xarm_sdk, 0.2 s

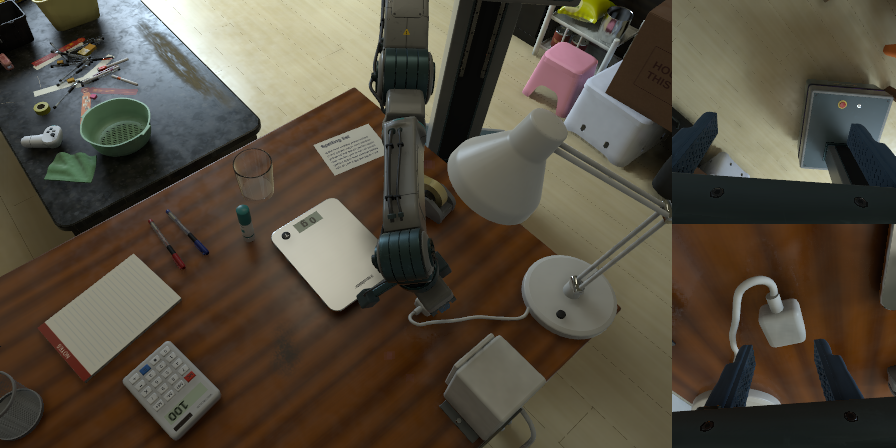R 769 -132 828, -24 33 -91, -81 -59 0, 49. L 451 379 1079, 0 0 -100, 0 -100 0, 110. Camera 1207 -254 1641, -57 -6 -82, -12 99 0
right.set_servo_cartesian([769.4, -131.8, 828.1, -179.9, 23.9, -54.0])
right.set_gripper_position(382)
left.set_servo_cartesian([450.8, 378.8, 1078.6, 180.0, 0.1, 0.0])
left.set_gripper_position(850)

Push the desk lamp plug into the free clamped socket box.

right.set_servo_cartesian([770.3, -133.4, 810.3, -179.8, 23.7, -54.0])
left.set_servo_cartesian([450.7, 379.0, 1078.5, 180.0, 0.0, 0.0])
